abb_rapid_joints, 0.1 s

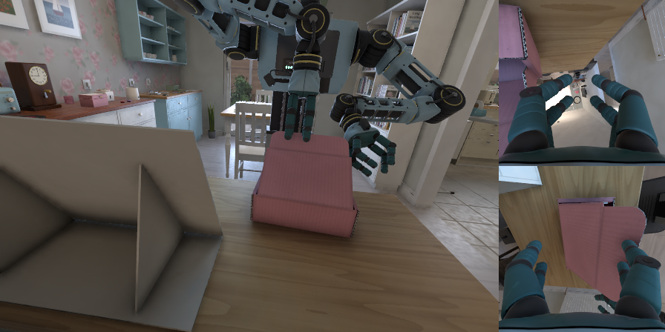R joints 111 23 -112 108 94 -71 -89, 443 -45 203, 17 -2 -99, -97 15 -17, 112, tips 19 -64 131, 19 64 131, -19 64 131, -19 -64 131. L joints 39 47 -87 135 -18 -101 -5, 419 169 127, 82 24 -52, -17 97 18, 26, tips 19 21 130, 19 -21 131, -19 -21 131, -19 21 131. Torso joints 757. Base. Camera 958 -128 323, -92 -4 -38, -7 100 5
T_ROB_R: MoveAbsJ [111.0,23.2,-112.2,108.0,94.5,-71.5,-89.0], vmax, fine, tool0;
T_ROB_R: g_MoveTo 111.7;
T_ROB_R: Set_thumb [18.9,-64.2,131.0];
T_ROB_R: Set_index [18.6,63.9,131.0];
T_ROB_R: Set_middle [-18.6,64.4,130.7];
T_ROB_R: Set_ring [-18.6,-64.3,131.2];
T_ROB_L: MoveAbsJ [38.5,47.4,-86.8,135.1,-17.5,-100.8,-5.2], vmax, fine, tool0;
T_ROB_L: g_MoveTo 25.9;
T_ROB_L: Set_thumb [18.6,21.2,130.5];
T_ROB_L: Set_index [18.6,-20.9,130.8];
T_ROB_L: Set_middle [-18.6,-21.3,130.6];
T_ROB_L: Set_ring [-18.6,21.0,131.0];
Set_torso [757.4];
Set_base [0.0,0.0,0.0];

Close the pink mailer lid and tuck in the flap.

T_ROB_R: MoveAbsJ [111.0,23.2,-112.2,108.1,94.4,-71.5,-89.0], vmax, fine, tool0;
T_ROB_R: g_MoveTo 111.2;
T_ROB_R: Set_thumb [18.8,-64.3,131.0];
T_ROB_R: Set_index [18.6,64.3,130.9];
T_ROB_R: Set_middle [-18.6,64.7,130.6];
T_ROB_R: Set_ring [-18.6,-63.6,130.9];
T_ROB_L: MoveAbsJ [38.7,47.5,-86.6,135.0,-16.9,-100.7,-5.6], vmax, fine, tool0;
T_ROB_L: Set_thumb [18.6,22.0,130.4];
Set_base [0.0,-0.1,0.0];
